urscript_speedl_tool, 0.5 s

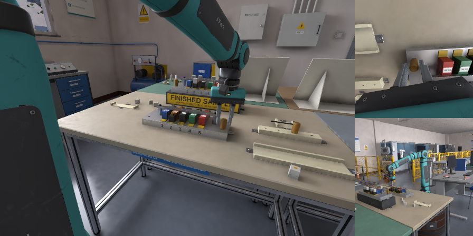R 173 242 543, 0 100 0, -98 0 22, 30. Base. Camera 1107, 0 39 92, 100 -1 0

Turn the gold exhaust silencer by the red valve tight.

speedl(in_tool([0.000, -0.001, 0.000, 0.00, 0.00, 0.20]), a=5)
rq_move(255)
set_base([0.000, 0.000, 0.000])
